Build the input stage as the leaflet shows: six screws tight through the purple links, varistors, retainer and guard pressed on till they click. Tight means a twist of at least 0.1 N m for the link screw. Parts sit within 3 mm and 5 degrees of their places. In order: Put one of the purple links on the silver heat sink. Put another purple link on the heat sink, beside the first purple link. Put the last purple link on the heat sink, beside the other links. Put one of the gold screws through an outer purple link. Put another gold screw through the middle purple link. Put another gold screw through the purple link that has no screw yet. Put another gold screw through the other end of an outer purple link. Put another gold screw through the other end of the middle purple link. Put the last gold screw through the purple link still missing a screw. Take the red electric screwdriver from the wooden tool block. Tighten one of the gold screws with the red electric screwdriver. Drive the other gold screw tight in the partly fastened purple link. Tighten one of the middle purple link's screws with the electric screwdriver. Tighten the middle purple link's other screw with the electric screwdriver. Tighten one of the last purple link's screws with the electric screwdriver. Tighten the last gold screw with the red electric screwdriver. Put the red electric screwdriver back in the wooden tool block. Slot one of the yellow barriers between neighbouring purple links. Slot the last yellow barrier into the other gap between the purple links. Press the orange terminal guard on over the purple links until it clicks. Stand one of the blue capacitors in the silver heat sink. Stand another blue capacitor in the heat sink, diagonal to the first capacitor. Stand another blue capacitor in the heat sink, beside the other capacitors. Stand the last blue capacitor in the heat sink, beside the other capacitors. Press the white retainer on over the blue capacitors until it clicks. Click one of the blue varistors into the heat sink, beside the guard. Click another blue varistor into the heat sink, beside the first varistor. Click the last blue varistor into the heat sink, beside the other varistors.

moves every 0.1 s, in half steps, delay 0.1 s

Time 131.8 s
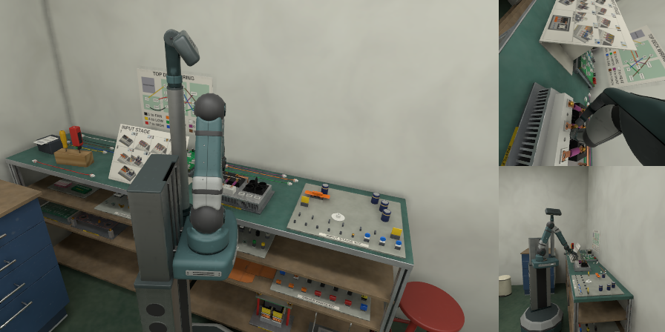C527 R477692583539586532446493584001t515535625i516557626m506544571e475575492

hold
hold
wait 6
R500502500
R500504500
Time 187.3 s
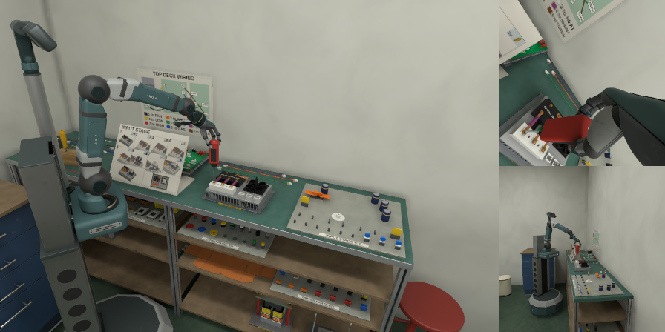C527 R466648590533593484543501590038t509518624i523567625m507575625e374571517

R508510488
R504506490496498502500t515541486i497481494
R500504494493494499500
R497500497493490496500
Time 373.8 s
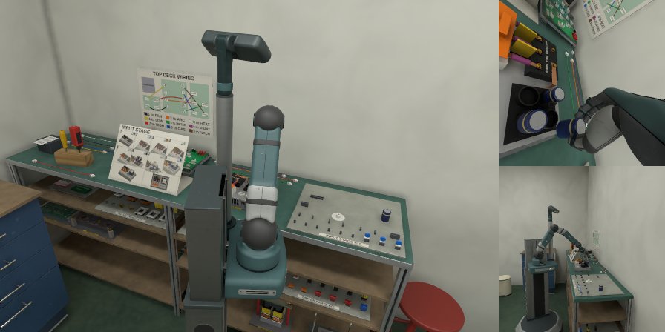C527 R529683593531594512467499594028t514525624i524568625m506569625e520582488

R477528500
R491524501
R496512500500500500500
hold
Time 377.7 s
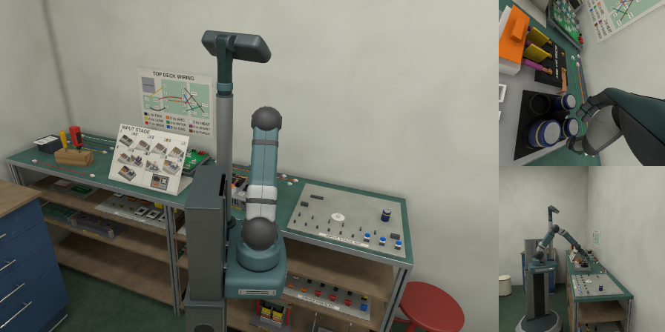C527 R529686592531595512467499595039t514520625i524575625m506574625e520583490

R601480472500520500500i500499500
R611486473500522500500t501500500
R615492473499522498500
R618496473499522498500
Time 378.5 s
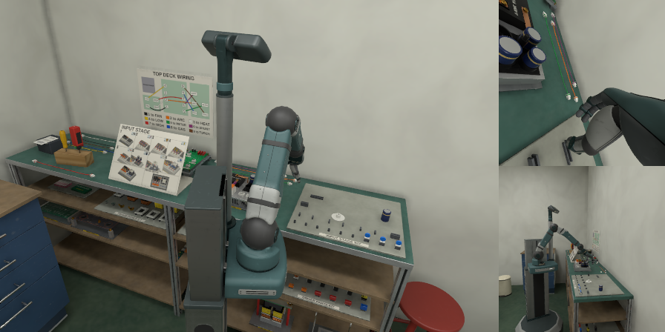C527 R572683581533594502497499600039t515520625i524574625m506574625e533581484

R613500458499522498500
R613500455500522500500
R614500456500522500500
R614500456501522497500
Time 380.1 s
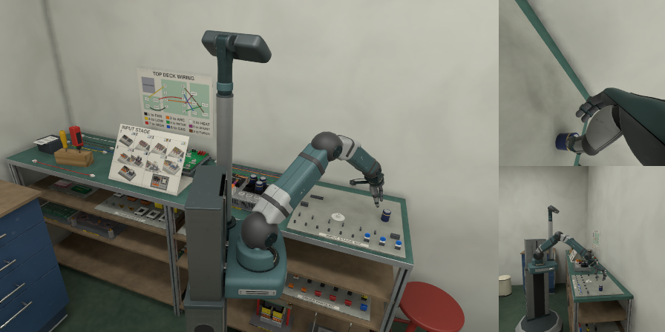C527 R660695550529594483548501588039t515520625i524574625m506574625e571603485

R544512480
hold
R503498498
hold
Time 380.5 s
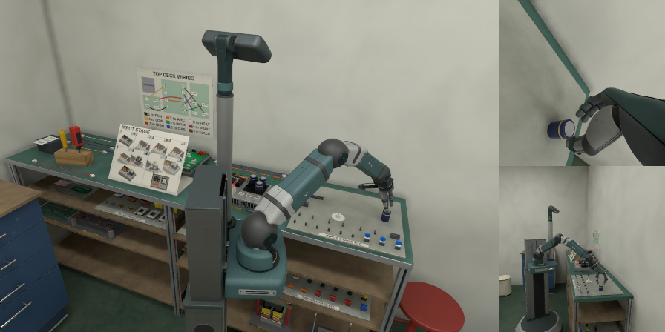C527 R665696548529594482550501586039t515520625i524574625m506574625e574606485

hold
hold
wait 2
R499514498t500496500i500504500m500505500
R497528499
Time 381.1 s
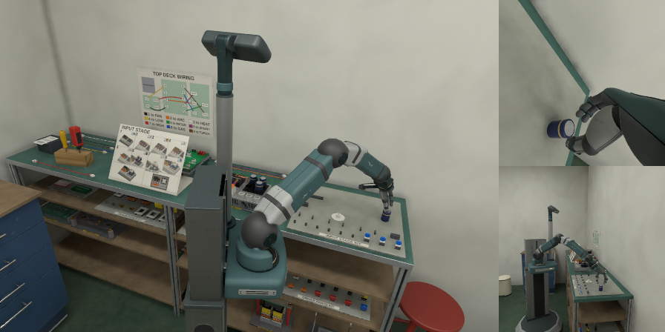C527 R665696548529594482550500586039t515520625i524574625m506574625e574606485

R498534501t500496500i500504500
R500530500m500501500
R500518500
hold
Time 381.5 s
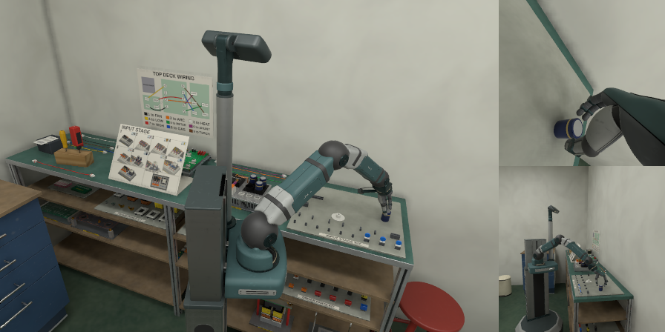C527 R665703548529594482550501586047t515516625i524578625m506579625e576609486

hold
hold
Rt500506500i500495500m500495500
hold
Ri500495500m500495500
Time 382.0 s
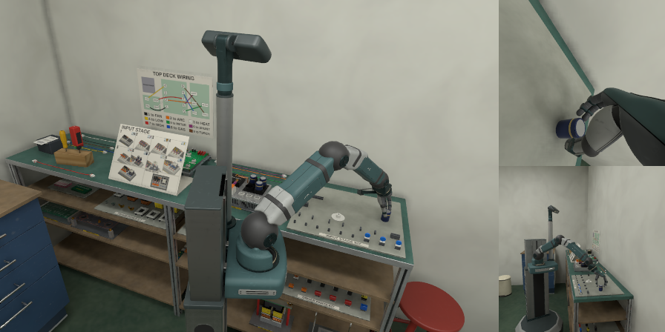C527 R665703548529594482550500586040t515519625i524575625m506575625e576609486

Rt500505500i500495500m500495500
Rt500505500i500495500m500495500
Ri500495500m500495500
Rt500502500i500495500m500495500
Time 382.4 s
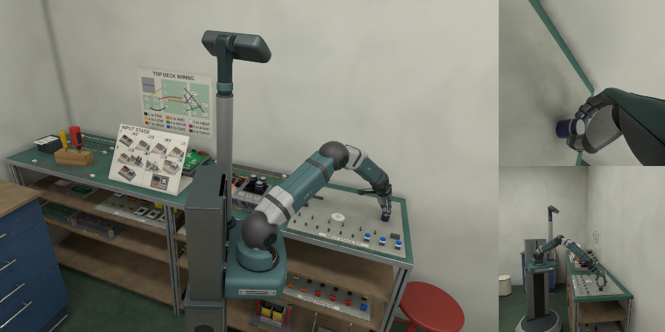C527 R665703548529594482550500586031t515523625i524569626m506570625e576609486

Rt500500499i500497500m500500499
Rt500506498i500498499m500499499
Rt501511498i499498499m500497499
Rt501513498i499496499m500495499
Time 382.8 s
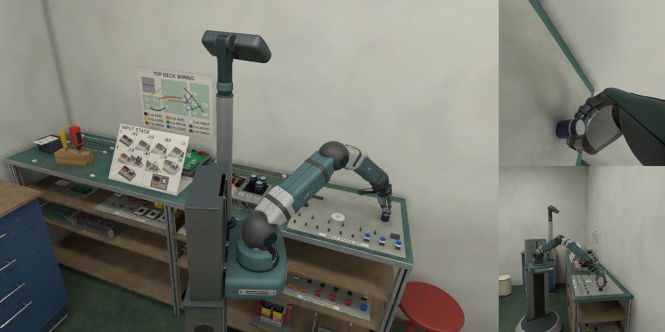C527 R665703548529594482550500586029t515524624i524568625m506569625e576609486

Ri499495499
hold
Rt501510498
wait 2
R494474502
R482446505
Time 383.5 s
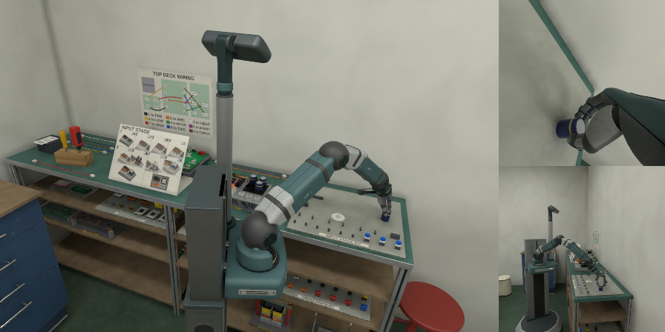C527 R665703548529594482550501586028t515525624i524568625m507569625e575608486

R463420509502496499500
R445412514500494500500
R435410520500492500500
R427414522500490500500
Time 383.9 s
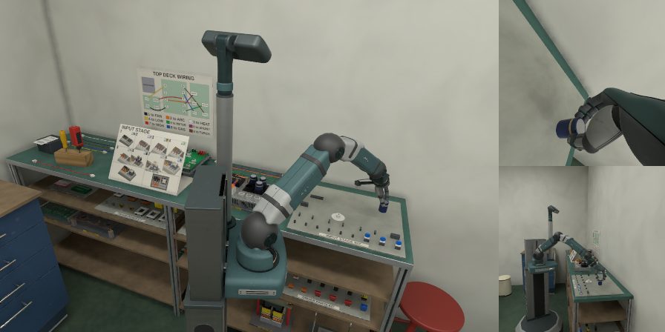C527 R657687550530594484548499588028t515525624i524568625m507569625e566596482

R417428526500488500500
R408442530498486501500
R399464535499484503500
R396478537499484503500
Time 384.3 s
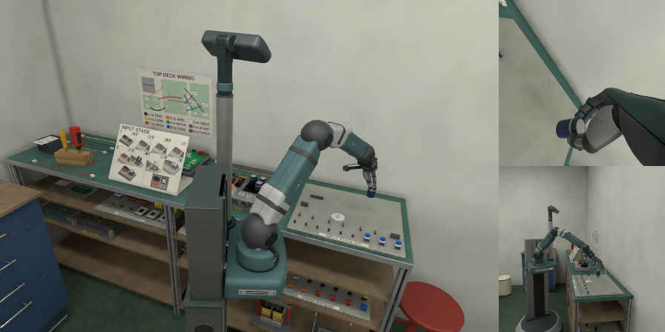C527 R640673555532594487539499592028t515525624i524568625m507569625e554587479

R391492538501482502500
R389496534500482500500
R386500529500482500500
R387500526501482502500
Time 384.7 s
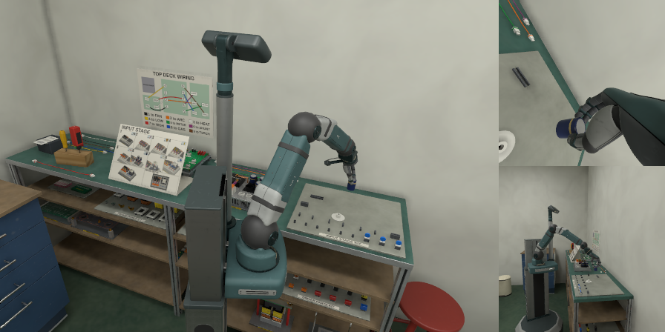C527 R618672562533594491528499596028t515525624i524568625m507569625e544581477

R386500525501480502500
R385500523498480501500
R386500525498480501500
R386500529501480502500
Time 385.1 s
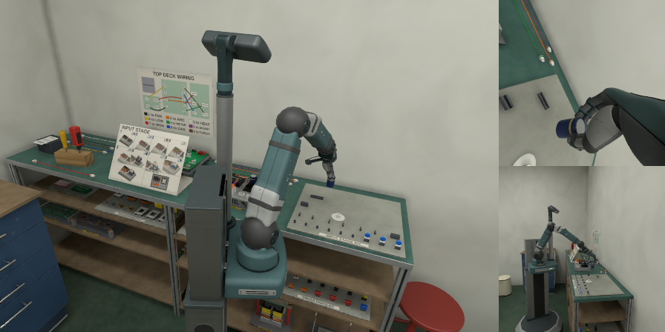C527 R596672567534594496514499599028t515525624i524568625m507569625e535577475

R388500535501478502500
R388500540500478500500
R389500541500476500500
R387500542501478502500
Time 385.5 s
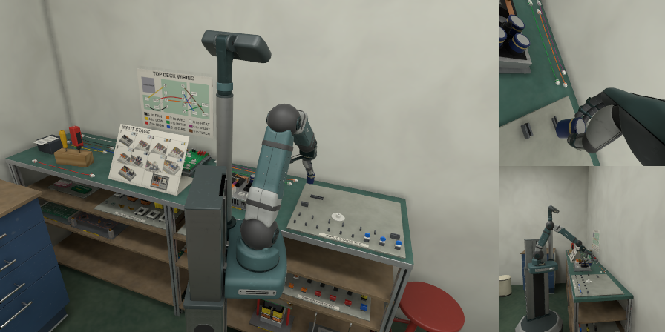C527 R574672574534594502499499600028t515525624i524568625m507569625e529576475

R388498540501478502500
R386498536501478502500
R385500532500476500500
R384500526500476500500
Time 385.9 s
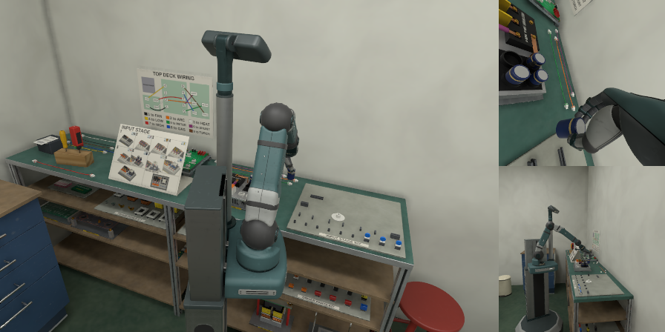C527 R552672582533594507483498599028t515525624i524568625m507569625e524576476

R383500521501478502500
R382500515501478502500
R382500511501478502500
R384504507500478500500
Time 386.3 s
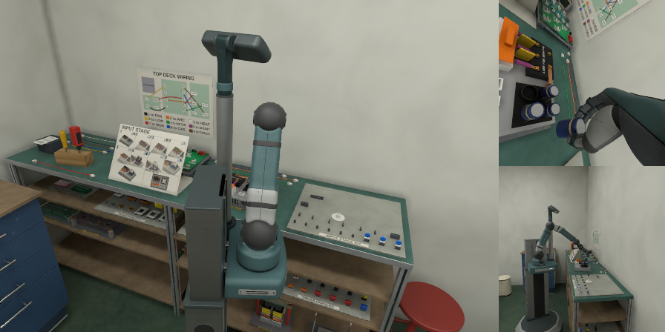C527 R529672586531594513467498594028t515525624i524568625m507569625e519576477

R398522503500480500500
R417546500500484500500
R450562499
R478562499
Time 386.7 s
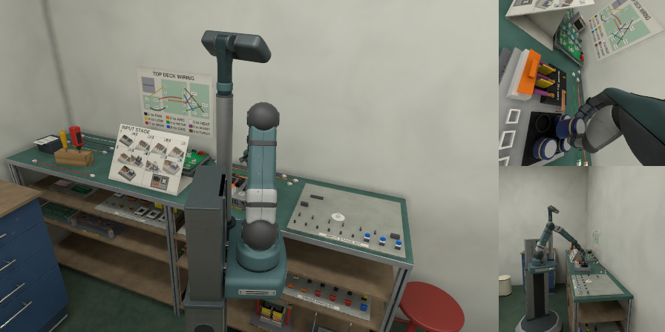C527 R511678587530594517455498589028t515525624i524568625m507569625e515578482

R494552499
R496538498500500500500
R497518499
R499506498
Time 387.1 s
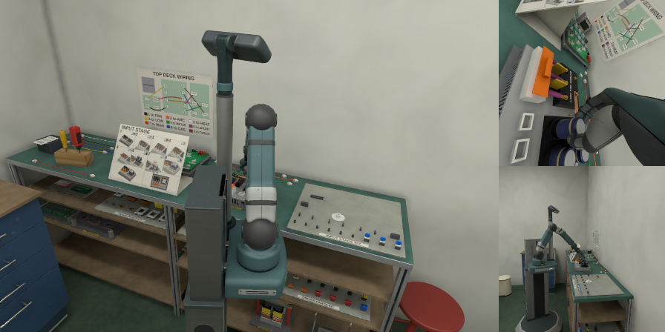C527 R510688586529594517455498589028t515525624i524568625m507569625e515581486

hold
hold
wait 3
R500502500
R500504500
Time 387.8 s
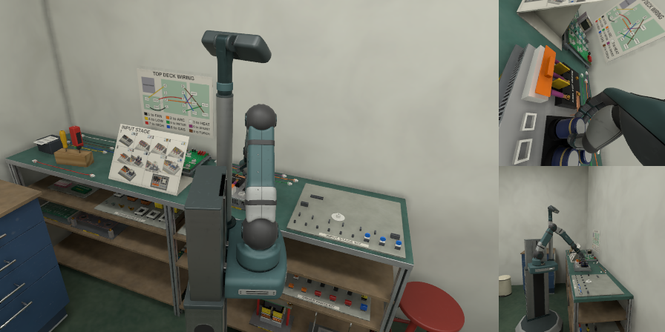C527 R510688586529594517455498589028t515525624i524568625m507569625e515581486

R500510500
R499514498
R499518498
R500520500
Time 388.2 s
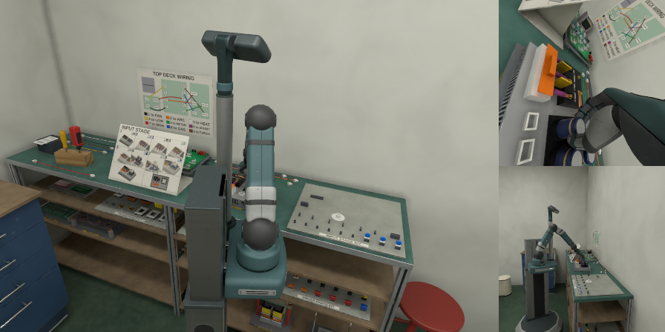C527 R510691586529594517455498589028t515525624i524568625m507569625e514582488

R500514500
hold
hold
hold
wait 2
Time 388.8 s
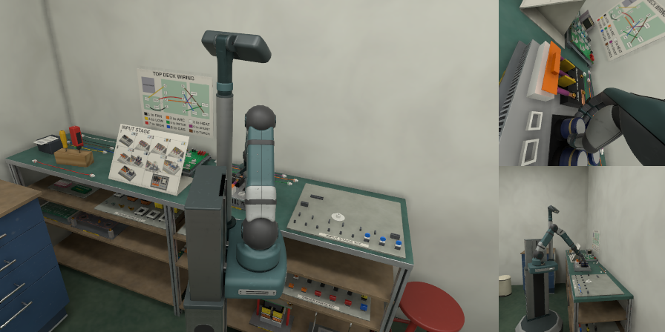C527 R510692586529594517455498589028t515525624i524568625m507569625e514582489

Rt500505499i500497499m500497499
Rt500499500i500499500m500499500
Rt500498500i500502500m500502500
Rt500496500i500505500m500505500
Rt500496500i500505500m500505500
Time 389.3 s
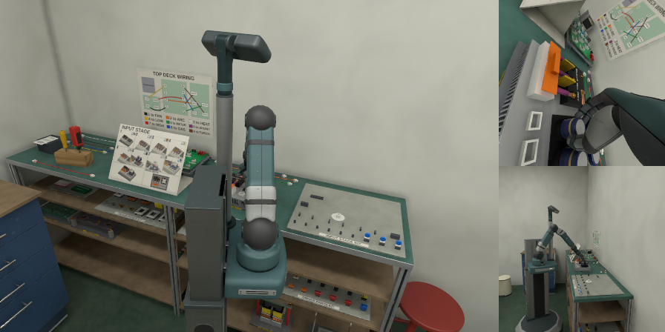C527 R510692586529594517455498589032t515523625i524570626m507570626e514582489

Ri500504500
Rm500501500
hold
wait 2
R500480500t500503500i500499500m500499500
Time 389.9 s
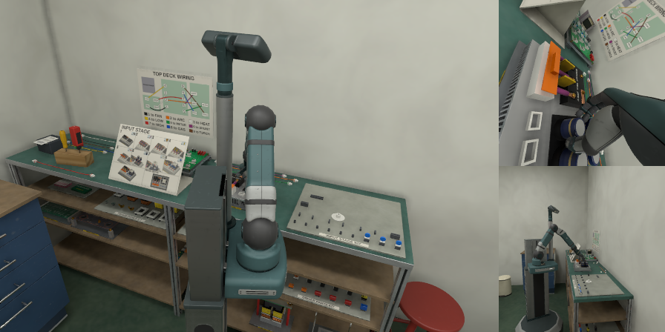C527 R510692586529594517455498589040t515519625i524574626m507574626e514582489

R506460499500502500500t500507499i500497499m500497499
R531448490500508500500t500503500i500499500m500499500
R560450479498514501500t500505499i500497500m500497499
R586460472498520501500t500501500i500500501m500499500
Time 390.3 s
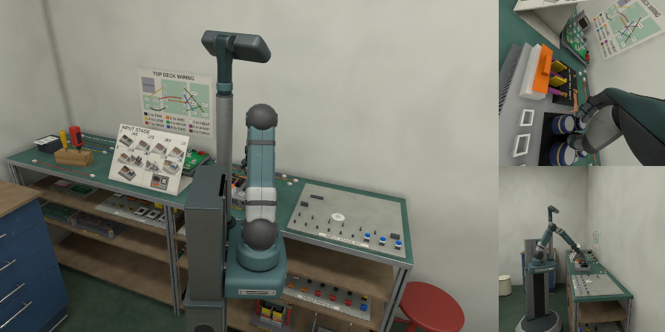C527 R515683585529594515459498591033t515524624i524572625m507572625e516579482

R600472470498522501500t500505499i500498499m500497499
R607486471498524501500t500500501i500499500m500500501
R610494469498526501500t500504500i500497500m500498500
R611498466498526501500t500497501i500499501m500500501
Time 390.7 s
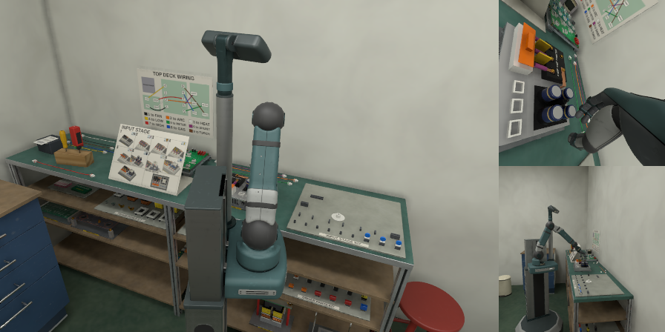C527 R535680578530595509475498597029t515527624i524570625m507571625e521576476

R609500462498526501500t500497500m500499500
R608500458498526501500
R609500455499528503500
R609500455499528503500
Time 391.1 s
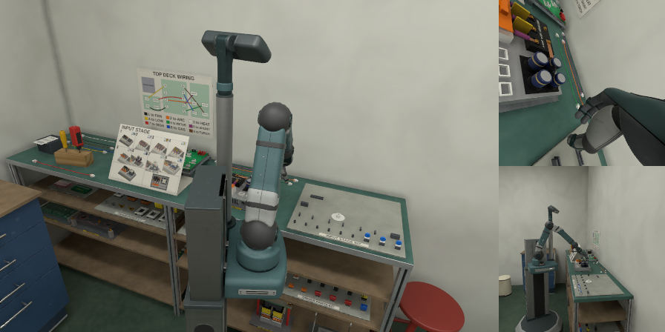C527 R556680570529596503493499600031t515524624i524570626m507570625e526575473

R610500457498526501500
R611506459498526501500
R610514461498526501500
R607528463500526500500
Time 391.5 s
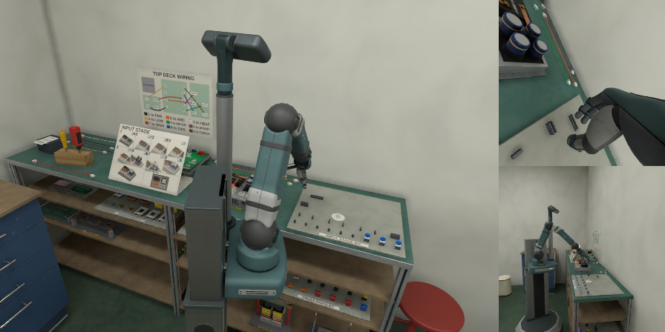C527 R577681562527596497512500599031t515524624i524570626m507570625e531576472

R602544467500524500500
R596556468500522500500
R591564469500520500500
R589568465500520500500
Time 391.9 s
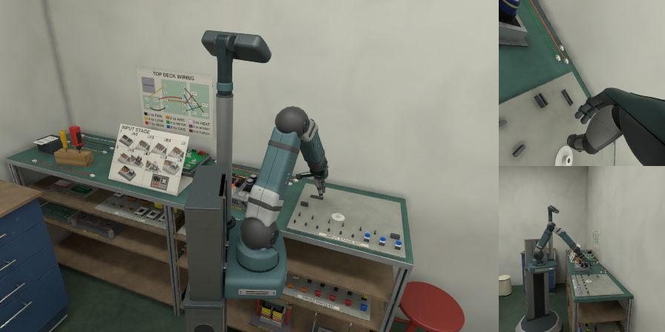C527 R596691556526596493527500596031t515524624i524570626m507570625e540580478

R586566465500520500500
R576558467500518500500
R562546471500514500500
R538528481500508500500
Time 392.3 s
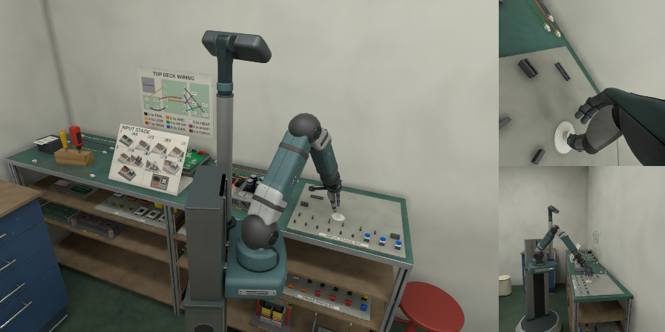C527 R611703549523597490539500592031t515524624i524570626m507570625e551586482

hold
hold
hold
hold
hold
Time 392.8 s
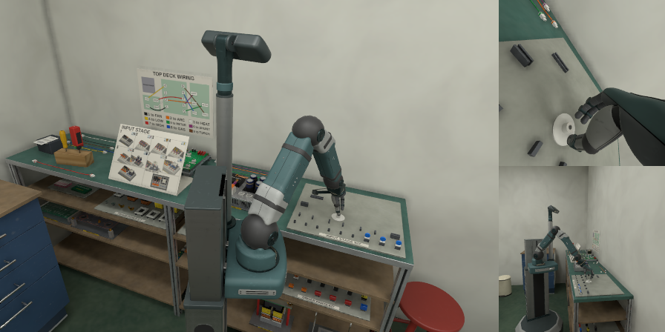C527 R612704548523597490540500592031t515524624i524570626m507570625e552587482

hold
R498512501
R498524504
R499530503
R501524502
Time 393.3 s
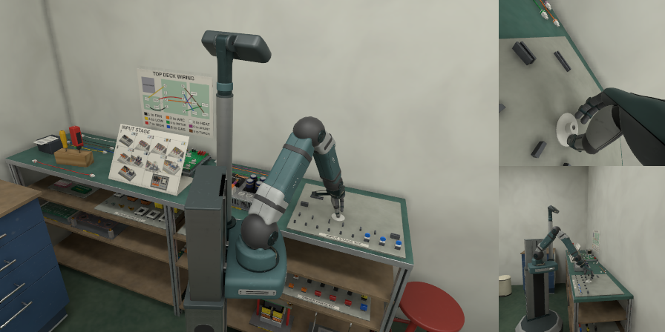C527 R612708549523597490540500592031t515524624i524570626m507570625e554589484

R500514500
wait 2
Ri500501499
Rt500505500i500494499m500495500
R500502500i500494500
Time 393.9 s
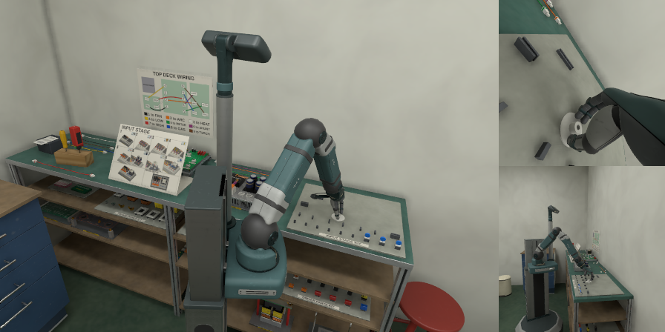C527 R612710549523597490540500592031t515524624i524570625m507570625e554590485

R500502500t500505500i500496500m500495500
Rt500505500i500495500m500495500
Rt500504500i500495500m500495500
Rt500499500m500495500
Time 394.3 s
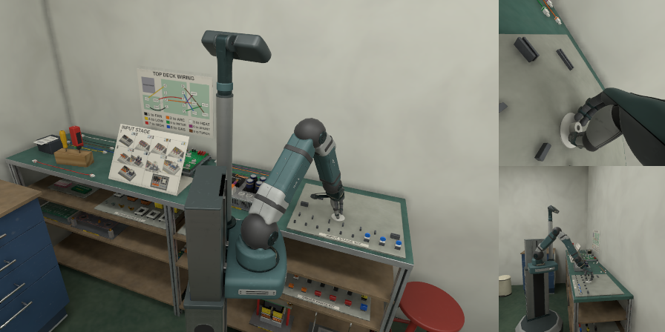C527 R612710549523597490540500592019t515529625i524565626m507563625e554590485

R501504497i500494500m500495500
Ri500493500m500495500
Ri500493500m500495500
Ri500491499m500499500
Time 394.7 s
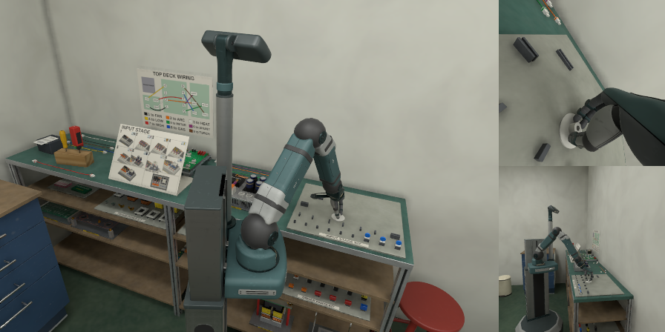C527 R612710549524597490540499592016t515528625i524560627m507558626e554590485

Rt500502500m500498499
Rt500507498i499496498m500497498
Rt501511498i498495498m499495498
Rt501513497i498494497m499495498
Ri499493497
